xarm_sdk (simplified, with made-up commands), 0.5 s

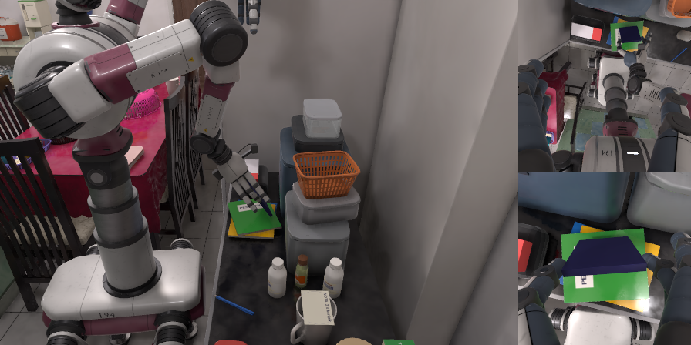R 451 -12 124, 56 9 -82, 16 -99 0, 85, tips 0 -53 145, 23 79 145, 0 50 147, -23 79 145. L 460 113 581, 0 0 -100, 0 -100 0, 126, tips 0 76 145, 23 -74 147, 0 -74 147, -23 -74 147. Camera 370 -927 734, 9 85 -52, 99 -11 0
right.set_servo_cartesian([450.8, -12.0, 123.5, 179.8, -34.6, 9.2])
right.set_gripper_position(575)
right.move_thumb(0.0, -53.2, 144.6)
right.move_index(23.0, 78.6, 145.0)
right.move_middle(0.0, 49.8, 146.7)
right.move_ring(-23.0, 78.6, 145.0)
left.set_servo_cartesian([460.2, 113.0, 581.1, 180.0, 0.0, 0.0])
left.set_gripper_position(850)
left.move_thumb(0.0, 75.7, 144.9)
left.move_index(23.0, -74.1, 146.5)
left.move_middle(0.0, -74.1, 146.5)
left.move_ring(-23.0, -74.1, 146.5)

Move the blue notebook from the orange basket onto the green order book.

right.set_servo_cartesian([446.2, -10.9, 96.5, 180.0, -28.7, 9.0])
right.set_gripper_position(473)
right.move_thumb(0.0, -44.0, 145.0)
right.move_index(23.0, 79.3, 144.6)
right.move_middle(0.0, 34.5, 146.5)
right.move_ring(-23.0, 79.3, 144.6)
left.set_servo_cartesian([460.4, 113.1, 581.0, 180.0, -0.1, 0.0])
